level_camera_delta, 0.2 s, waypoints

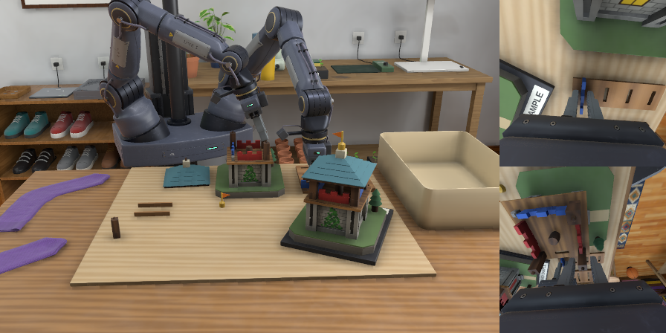R 31 439 1290, 35 94 0, -2 0 100, 29. L 165 552 1209, 1 100 0, -2 0 100, 16. Base. Camera 588, -1 38 92, 100 2 0

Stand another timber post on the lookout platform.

R500500500500500500505 L500500500500500500486 B500500500
